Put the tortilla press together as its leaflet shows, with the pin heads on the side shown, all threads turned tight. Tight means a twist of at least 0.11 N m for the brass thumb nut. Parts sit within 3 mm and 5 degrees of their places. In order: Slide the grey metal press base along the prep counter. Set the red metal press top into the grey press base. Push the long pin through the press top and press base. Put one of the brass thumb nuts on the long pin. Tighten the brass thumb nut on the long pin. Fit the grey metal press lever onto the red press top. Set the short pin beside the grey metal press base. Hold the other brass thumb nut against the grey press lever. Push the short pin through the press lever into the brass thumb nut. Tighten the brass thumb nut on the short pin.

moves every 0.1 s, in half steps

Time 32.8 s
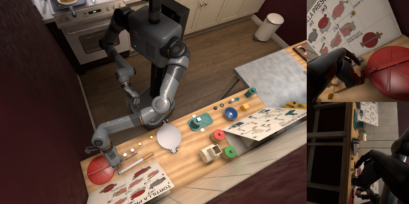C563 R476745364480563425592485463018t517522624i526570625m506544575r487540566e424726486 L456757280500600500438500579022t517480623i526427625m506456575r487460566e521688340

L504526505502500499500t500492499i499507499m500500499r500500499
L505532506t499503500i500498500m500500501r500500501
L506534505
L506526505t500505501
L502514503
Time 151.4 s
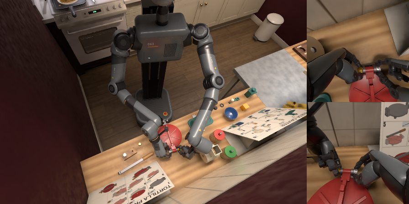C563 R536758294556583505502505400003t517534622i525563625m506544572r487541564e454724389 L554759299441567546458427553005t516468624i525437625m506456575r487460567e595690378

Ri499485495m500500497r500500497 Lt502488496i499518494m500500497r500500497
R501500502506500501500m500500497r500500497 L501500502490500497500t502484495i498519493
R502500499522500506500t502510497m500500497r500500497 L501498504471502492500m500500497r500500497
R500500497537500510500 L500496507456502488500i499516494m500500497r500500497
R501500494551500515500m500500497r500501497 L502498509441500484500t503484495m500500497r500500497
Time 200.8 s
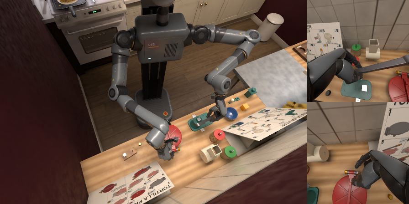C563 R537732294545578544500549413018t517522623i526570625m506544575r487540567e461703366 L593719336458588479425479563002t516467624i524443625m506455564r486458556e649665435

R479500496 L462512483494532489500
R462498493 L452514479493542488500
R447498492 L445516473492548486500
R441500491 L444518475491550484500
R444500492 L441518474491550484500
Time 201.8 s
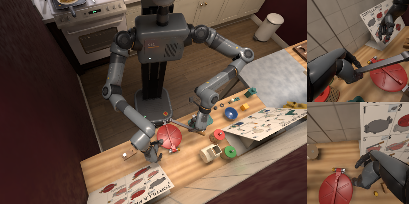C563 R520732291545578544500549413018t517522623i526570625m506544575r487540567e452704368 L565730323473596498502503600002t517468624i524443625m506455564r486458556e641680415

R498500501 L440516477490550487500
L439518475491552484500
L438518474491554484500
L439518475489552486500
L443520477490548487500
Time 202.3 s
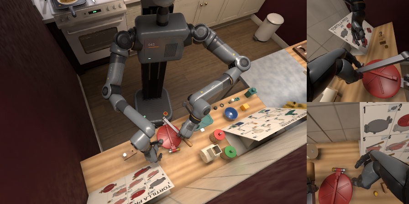C563 R520732291545578544500549413018t517522623i526570625m506544575r487540567e452704368 L550735317485599500546507589002t517468624i524443625m506455564r486458556e632680400

L454524482493540488500
L464526485493532490500
L476526491495522494500
L486526495498512497500
L494518499
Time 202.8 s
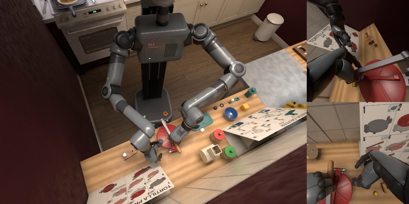C563 R519732291545578544500549413018t517522623i526570625m506544575r487540567e452704368 L540743312494600498572506570002t517468624i524443625m506455564r486458556e624681392

L498510501
L500502503
L501500502t505476491
hold
hold
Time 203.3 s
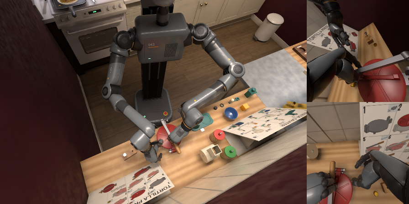C563 R520732291545578544500549413018t517522623i526570625m506544575r487540567e452704368 L540745313494600497572506570002t517467624i524443625m506455564r486458556e624682392

hold
L500500500500504500500e499490496
L500500500499508498500
L502502499500514497500
L503504500500520497500
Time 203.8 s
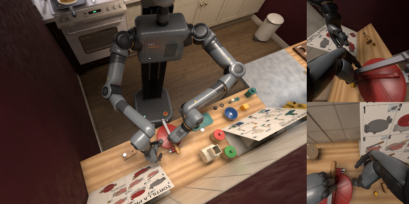C563 R520732291545578544500549413018t517522623i526570625m506544575r487540567e452704368 L540746312495600498576506565002t517467624i524443625m506455564r486458556e624681391

L503506500500520497500
L500504500499518496500
L502502499499514498500
L500500500499508498500
hold
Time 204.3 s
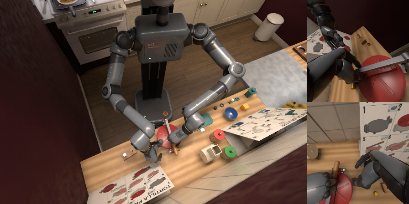C563 R520732291545578544500549413018t517522623i526570625m506544575r487540567e452704368 L541747312496600498584504553002t517467624i524443625m506455564r486458556e622679389

L501498502500502500500
hold
hold
hold
L503502500504500502500
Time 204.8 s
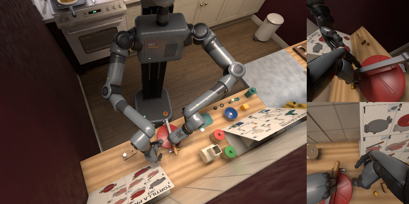C563 R520732291545578544500549413018t517522623i526570625m506544575r487540567e452704368 L541747312496600498585504553002t517467624i524443625m506455564r486458556e622679389

L504504499505498504500
L504506499
L503506500502498503500
L501504502
L498502501
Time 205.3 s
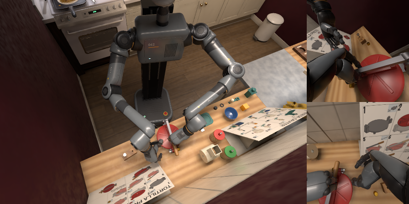C563 R520732291545578544500549413018t517522623i526570625m506544575r487540567e452704368 L542749312494600501584505554002t517467624i524443625m506455564r486458556e622680389

L497500500
L497500500
hold
L498500501
L498502501
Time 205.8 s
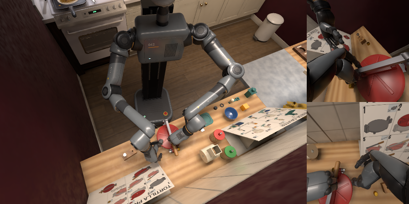C563 R520732291545578544500549413018t517522623i526570625m506544575r487540567e452704368 L541750312494600501584505554002t517467624i524443625m506455564r486458556e621681389

L498504501
L500502500
L501502502
hold
L501500502
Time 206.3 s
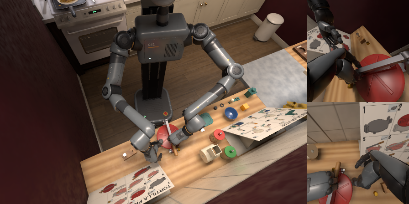C563 R520732291545578544500549413018t517522623i526570625m506544575r487540567e452704368 L541751312494600501584505554002t517467624i524443625m506455564r486458556e621681389

hold
hold
L500498500
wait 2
L500500500499500498500
L500504500
L498508501496500498500
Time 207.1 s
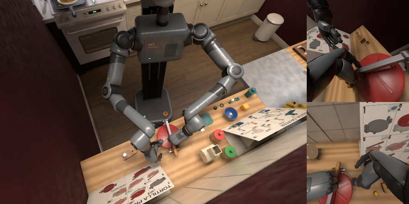C563 R520732291545578544500549413018t517522623i526570625m506544575r487540567e452704368 L541752312494600501584504554002t517467624i524443625m506455564r486458556e621682389

L498510501
L500508500497500500500
L501510502497500500500
hold
L501510502
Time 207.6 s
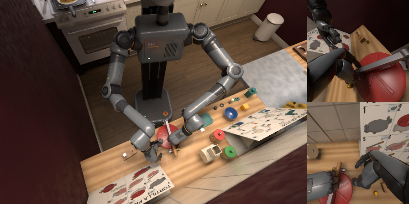C563 R520731291545578544500549413018t517522623i526570625m506544575r487540567e452704368 L541753312495600497584506554002t516467624i524443625m506455564r486458556e621682389

hold
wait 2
L501524502
L500534503
L501534504
L502532503t504476491i498524488
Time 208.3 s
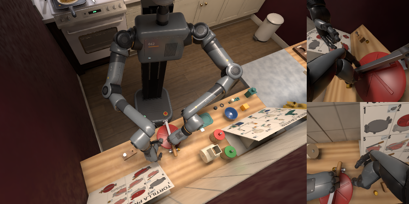C563 R520731292545578543500549413018t517522623i526570625m506544575r487540567e452704368 L541756313495600498584505554000t517463622i524448623m506455564r486458556e620684389

hold
Lt501483494i499516492
hold
hold
hold
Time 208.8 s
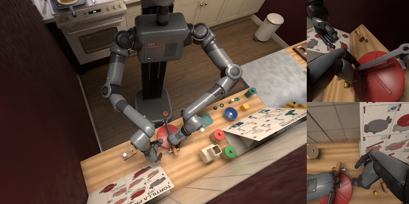C563 R519731291545578544500549413018t517522623i526570625m506544575r487540567e452704368 L541756312495600497584506554000t517460621i524449623m506455564r486458556e620684390

hold
L502510503
L500510507
hold
hold
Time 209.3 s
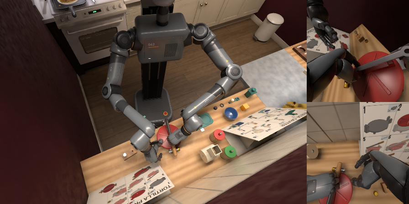C563 R520732291545578544500549413018t517522623i526570625m506544575r487540567e452704368 L541756313495600497584506554000t516460621i524449623m506455564r486458556e621684390

hold
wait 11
Lt502485494
hold
hold
hold
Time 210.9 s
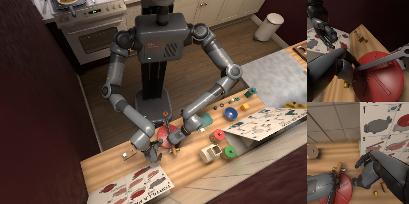C563 R520731291545578544500549413018t517522623i526570625m506544575r487540567e452704368 L541756313495600497584506554000t515459621i524449623m506455564r486458556e621684390

hold
hold
hold
hold
hold
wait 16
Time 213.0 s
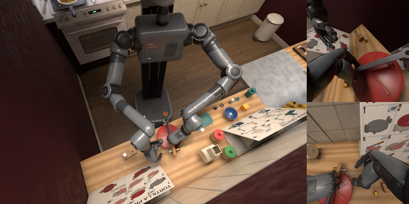C563 R520731291545578544500549413018t517522623i526570625m506544575r487540567e452704368 L540756313495600497584506554000t515459621i524449623m506455564r486458556e621684390

hold
hold
hold
hold
hold
hold
hold
hold
hold
hold
hold
hold
hold
hold
hold
hold
hold
hold
hold
hold
hold
hold
hold
hold
hold
hold
hold
hold
hold
hold
Lt504485495
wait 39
Lt505485494
hold
hold
hold
hold
